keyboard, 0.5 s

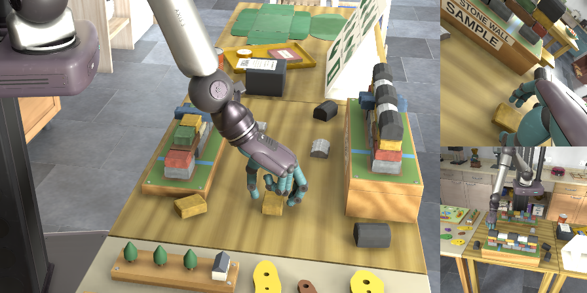R 100 599 873, 0 100 1, 98 0 -21, 52, tips 15 13 124, 24 81 126, 6 80 125, -10 40 66, -21 39 60. Base. Camera 627, 0 49 87, 100 0 0

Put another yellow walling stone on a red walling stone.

> f7 x17 thumb 0 6 0 index 0 -8 0 middle 0 -7 0
